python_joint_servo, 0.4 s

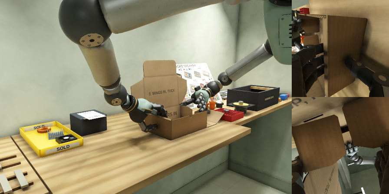R joints 68 44 -110 71 -3 59 -23, 556 -116 80, -7 95 -29, -97 1 26, 126, tips 0 -73 145, 23 74 147, 0 73 146, -23 73 147. L joints 67 52 -99 91 -28 28 42, 522 109 58, 3 -81 -58, 0 58 -81, 31, tips 0 17 142, 23 -32 147, 0 -32 147, -23 -32 147. Torso joints 770. Base. Camera -106 673 321, 76 -62 -19, -63 -78 0
right.servo_j([1.191, 0.769, -1.922, 1.235, -0.058, 1.022, -0.402])
right.gripper.move(0.126)
right.move_thumb(0.000, -0.073, 0.145)
right.move_index(0.023, 0.074, 0.147)
right.move_middle(0.000, 0.073, 0.146)
right.move_ring(-0.023, 0.073, 0.147)
left.servo_j([1.168, 0.906, -1.724, 1.590, -0.482, 0.490, 0.738])
left.gripper.move(0.031)
left.move_thumb(0.000, 0.017, 0.142)
left.move_index(0.023, -0.032, 0.147)
left.move_middle(0.000, -0.032, 0.147)
left.move_ring(-0.023, -0.032, 0.147)
torso.move(0.770)
base.move(0.000, 0.000, 0.000)

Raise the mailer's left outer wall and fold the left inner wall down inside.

right.servo_j([1.173, 0.774, -1.923, 1.242, -0.039, 1.006, -0.429])
right.move_thumb(0.000, -0.071, 0.146)
right.move_index(0.023, 0.071, 0.147)
right.move_ring(-0.023, 0.072, 0.147)
left.servo_j([1.431, 0.708, -1.831, 1.708, -0.909, 0.047, 0.987])
left.gripper.move(0.034)
left.move_thumb(0.000, 0.028, 0.145)
left.move_index(0.023, -0.023, 0.147)
left.move_middle(0.000, -0.023, 0.147)
left.move_ring(-0.023, -0.025, 0.146)
torso.move(0.769)
